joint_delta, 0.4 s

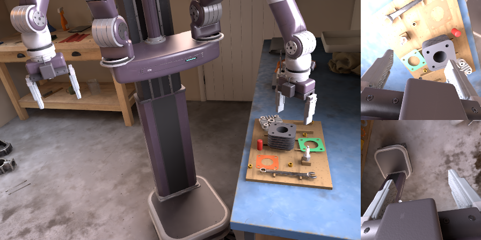R joints 42 8 13 115 0 44 -42, 302 -407 365, 0 0 -100, 0 -100 0, 94. L joints 8 49 9 87 1 35 -86, 512 252 196, -1 -1 -100, -98 -22 1, 94. Torso joints 861. Base. Camera 1156 -324 706, -82 26 -51, 37 92 -13

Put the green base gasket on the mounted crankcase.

R499501500499499500501500 L625591517436493454110500 B500500500
